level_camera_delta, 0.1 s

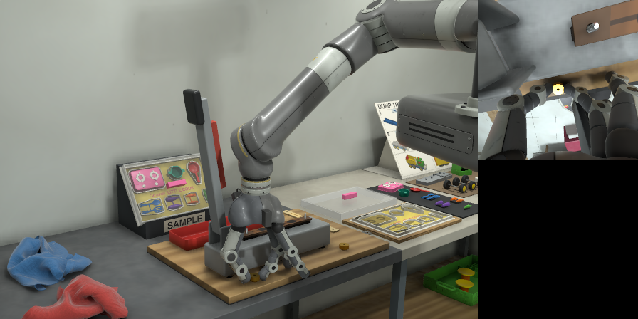R 35 502 1116, 0 100 0, 93 0 37, 18, tips 0 -22 175, 30 94 176, 0 20 178, -30 102 174. Camera 543, 0 23 97, 100 -1 0

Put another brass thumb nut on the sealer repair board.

R500500500500500500502t500498500i500500500m500502500r500502500
